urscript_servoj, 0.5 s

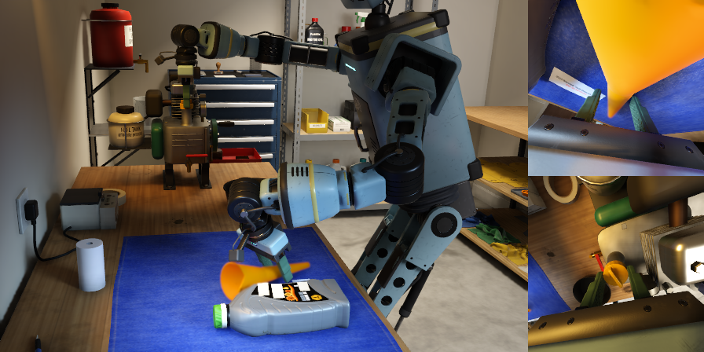R joints 114 19 -83 53 88 -100 -151, 632 -185 1067, -1 -1 -100, 10 -99 1, 40. L joints 40 63 -29 82 85 -100 46, 356 477 806, -35 -30 -89, 65 -76 0, 52. Torso joints 462. Base. Camera 413 1581 1353, -2 -96 -29, -100 1 2
servoj([1.9847, 0.3281, -1.4542, 0.9308, 1.5425, -1.7369, -2.6396]) # right
rq_move(163) # right
servoj([0.6929, 1.0912, -0.5072, 1.4258, 1.4782, -1.7388, 0.8055]) # left
rq_move(134) # left
set_torso([0.462])
set_base([0.000, 0.000, 0.0000])

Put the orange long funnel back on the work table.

servoj([1.9734, 0.3292, -1.4544, 0.9328, 1.5372, -1.7272, -2.6394]) # right
rq_move(254) # right
servoj([0.6758, 1.1975, -0.4356, 1.6009, 1.5905, -1.8041, 0.9260]) # left
